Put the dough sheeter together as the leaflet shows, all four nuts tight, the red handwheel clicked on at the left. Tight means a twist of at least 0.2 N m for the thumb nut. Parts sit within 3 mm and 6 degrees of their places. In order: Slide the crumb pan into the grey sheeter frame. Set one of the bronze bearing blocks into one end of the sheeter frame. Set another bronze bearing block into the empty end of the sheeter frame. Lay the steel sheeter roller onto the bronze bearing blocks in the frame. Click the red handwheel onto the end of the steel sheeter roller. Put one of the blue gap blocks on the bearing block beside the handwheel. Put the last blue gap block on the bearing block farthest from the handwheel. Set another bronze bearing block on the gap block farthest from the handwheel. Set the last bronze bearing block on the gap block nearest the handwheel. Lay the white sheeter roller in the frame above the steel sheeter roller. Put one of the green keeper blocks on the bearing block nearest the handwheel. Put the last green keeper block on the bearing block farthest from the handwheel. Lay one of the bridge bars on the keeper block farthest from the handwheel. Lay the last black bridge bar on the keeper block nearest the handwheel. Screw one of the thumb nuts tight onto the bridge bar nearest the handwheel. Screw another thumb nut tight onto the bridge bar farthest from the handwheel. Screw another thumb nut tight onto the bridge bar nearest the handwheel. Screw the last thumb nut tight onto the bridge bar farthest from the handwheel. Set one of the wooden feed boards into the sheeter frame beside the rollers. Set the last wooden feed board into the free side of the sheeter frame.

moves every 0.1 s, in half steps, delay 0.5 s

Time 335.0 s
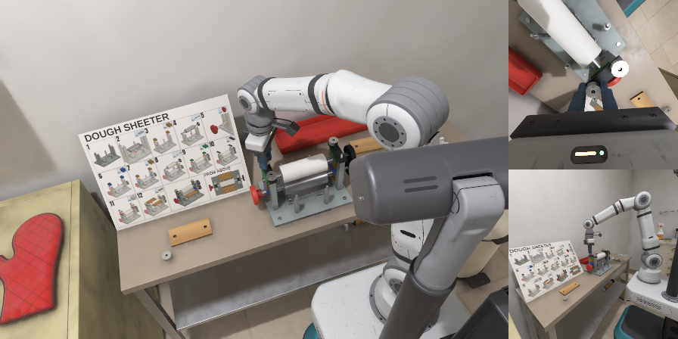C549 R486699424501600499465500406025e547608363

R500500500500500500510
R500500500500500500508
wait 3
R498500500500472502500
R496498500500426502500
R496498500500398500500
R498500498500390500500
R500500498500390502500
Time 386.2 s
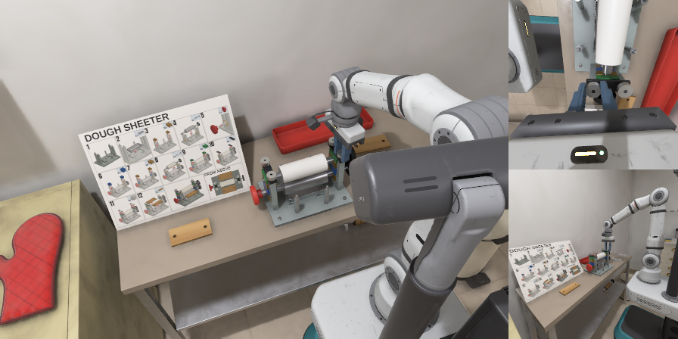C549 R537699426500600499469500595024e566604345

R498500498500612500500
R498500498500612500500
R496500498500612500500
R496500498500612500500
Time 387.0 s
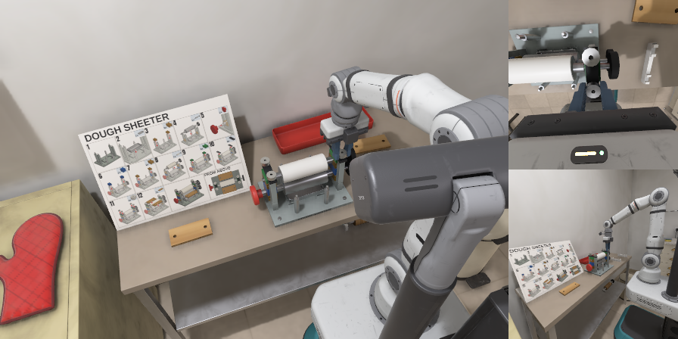C549 R537699426500600500598500522023e566604345

R494500498500612502500
R494498500500610502500
R492498499500610502500
R492498499500612502500
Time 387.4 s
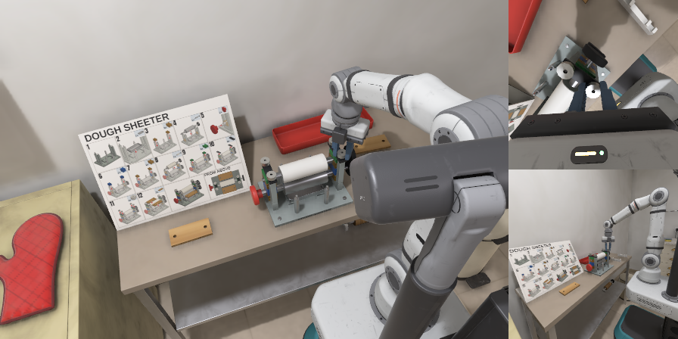C549 R538699426500600500582500442023e566604345

R492498499500612502500
R494498501500604500500
R494498501500566500500
hold
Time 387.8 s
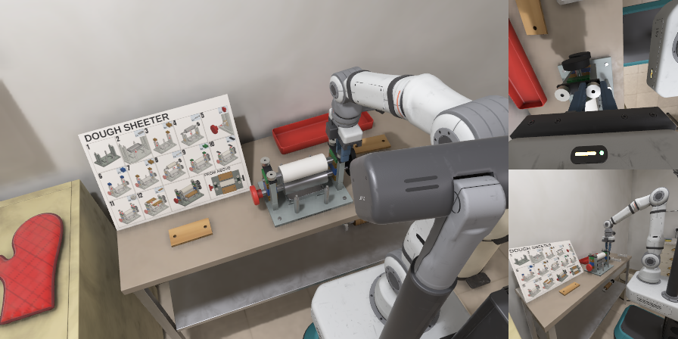C549 R538699426500600500502500400023e566604345

hold
hold
R498500500500500500500
hold
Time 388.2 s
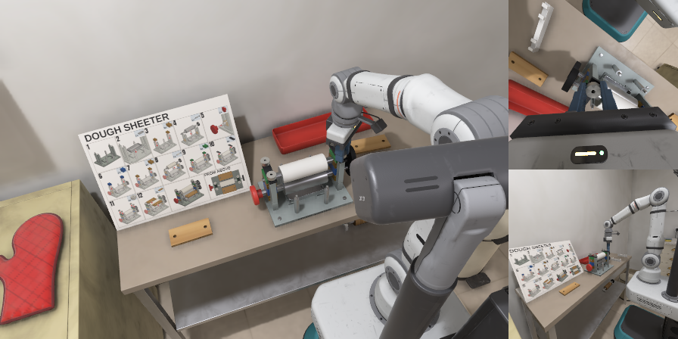C549 R538699425500600499436500423023e566604345

hold
hold
R500500500
hold
hold
hold
R500500500500500500510
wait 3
R498500500500490500500
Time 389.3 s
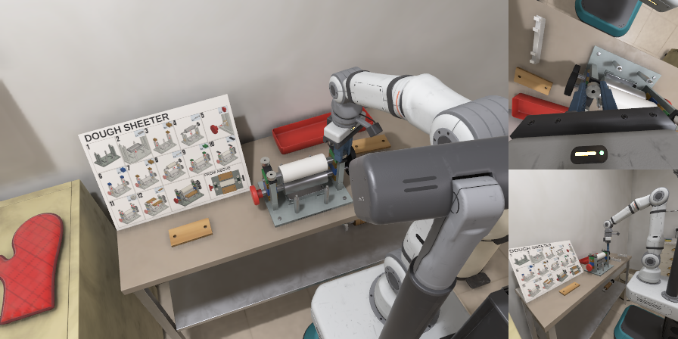C549 R538699425501600499428500430023e566604345

R496498502500450502500
R496498502500410502500
R498500502500392502500
R498500500500390500500
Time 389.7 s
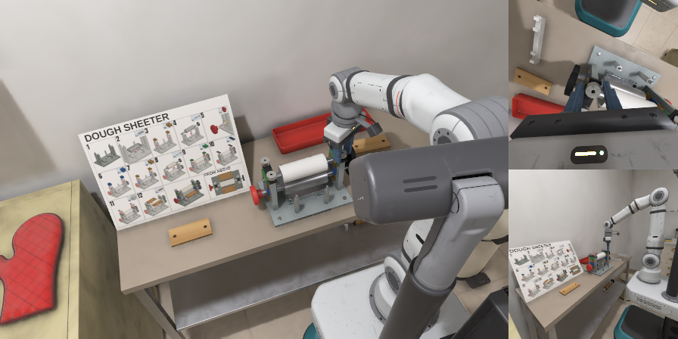C549 R538699425501600499428500430033e566604345

R500500500502390500500
R500498500500388500500
R500498500500388500500
R500500500500390500500
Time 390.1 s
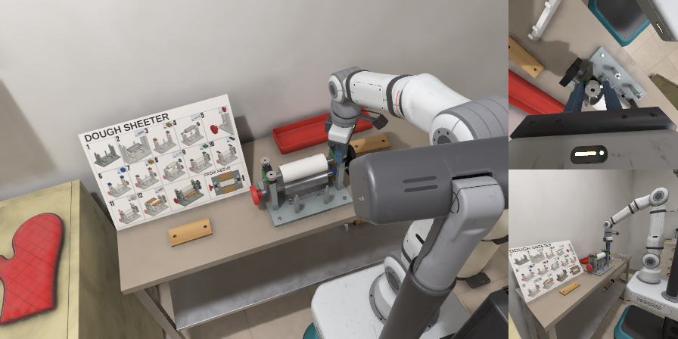C549 R537699426500600499467499406033e566604345

R500500498500390500500
R500500500500390500500
R500500500500390500500
R500500500500390500500
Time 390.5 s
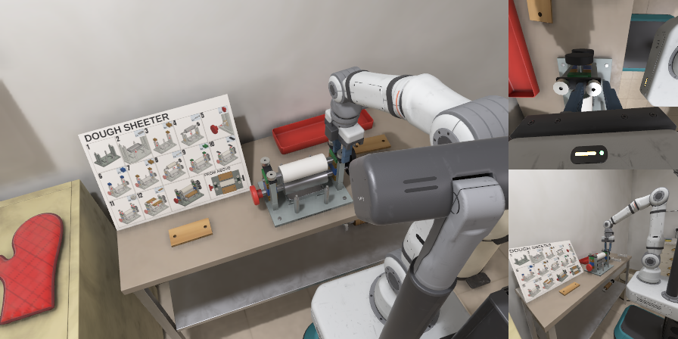C549 R537699426500600500548500412033e566604345

R500500500500390500500
R500500500500390500500
R500500500500390500500
R500500500500388500500
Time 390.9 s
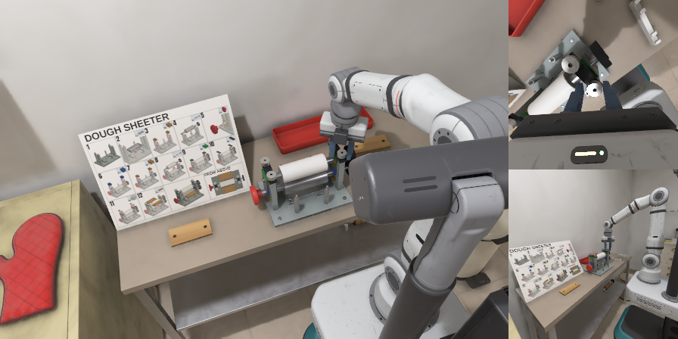C549 R537699426500600500599500487033e566604345

R500500500500388500500
R502500500500390500500
R502500500500390500500
R500498500500390500500
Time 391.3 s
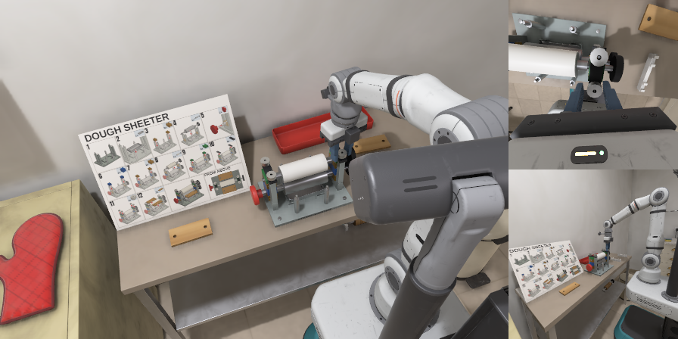C549 R537699426499600500576501565033e566604345

R500498500500390500500
R500500500502390500500
R500500500502390500500
R500500500500390500500
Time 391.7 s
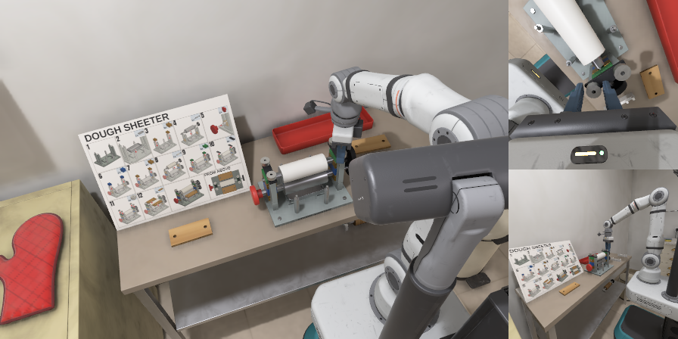C549 R537699426500600499513501599033e566604346

R500500500500390500500
R500500500500400500500
R500500500500440500500
R500500500500480500500
